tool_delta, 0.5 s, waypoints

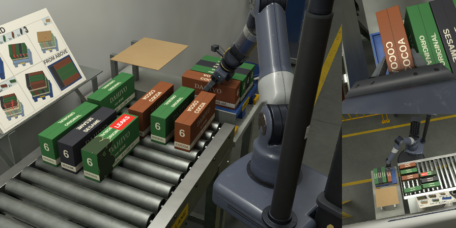R 167 774 1518, -43 81 39, 45 -18 87, 64. Base. Camera 1699, 0 52 85, 100 0 0

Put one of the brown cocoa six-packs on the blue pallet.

R530507455501500501499 B500500500
